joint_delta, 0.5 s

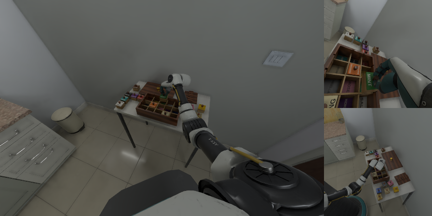R joints 43 13 67 34 -70 -31, 668 -271 156, 16 8 -98, 89 42 18, 9, tips 15 34 124, 24 59 126, 6 58 125, -10 42 56, -22 41 51. Torso joints 447. Base. Camera 68 -31 699, 63 -23 -74, -35 -94 0

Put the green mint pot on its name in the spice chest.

R525486392500575452491t502511496i498493498m500497498r499500501l500500500 B500500500
